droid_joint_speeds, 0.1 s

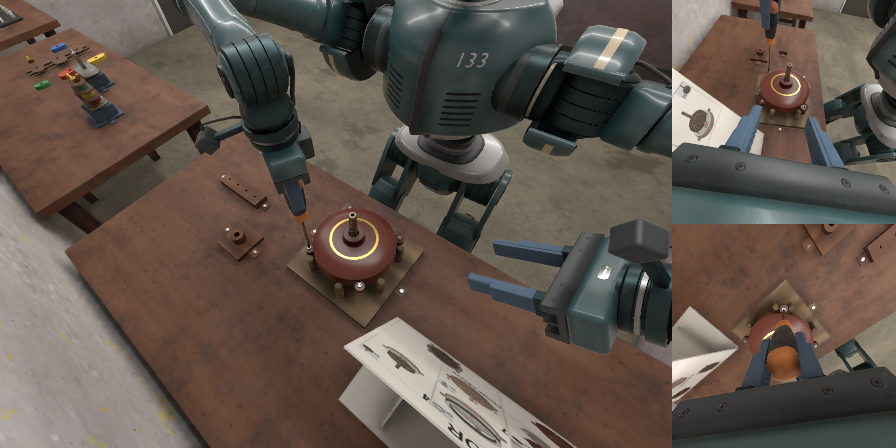R joints 122 24 -105 99 -61 85 97, 420 -64 243, 0 1 -100, -47 -88 0, 29. L joints 105 83 -93 112 -33 73 -70, 369 235 272, -1 -84 -54, -100 6 -7, 54. Torso joints 379. Base. Camera 604 220 623, -39 -41 -82, -64 77 -8

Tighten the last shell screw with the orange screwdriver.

[0.23, -0.05, -0.26, 0.02, 0.19, -0.18, 1.56, 1.00, 0.00, -0.01, 0.00, 0.00, 0.00, 0.00, 0.01, 0.50, -0.001, 0.000, 0.000, 0.00]
